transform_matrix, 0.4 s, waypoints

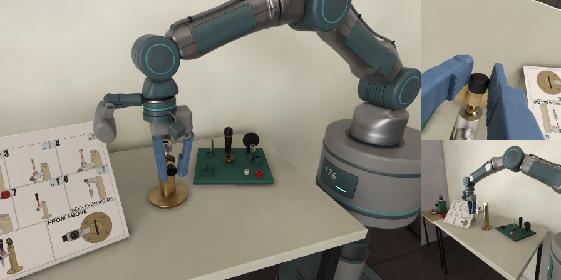R 747 44 190, 1 0 -100, 100 -9 1, 23. Base. Camera 823 519 497, -32 -84 -43, -93 36 -2
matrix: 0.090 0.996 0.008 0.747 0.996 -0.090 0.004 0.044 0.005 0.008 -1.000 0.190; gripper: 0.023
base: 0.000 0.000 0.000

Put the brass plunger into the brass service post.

matrix: 0.092 0.996 0.008 0.744 0.996 -0.092 0.006 0.019 0.007 0.007 -1.000 0.190; gripper: 0.014
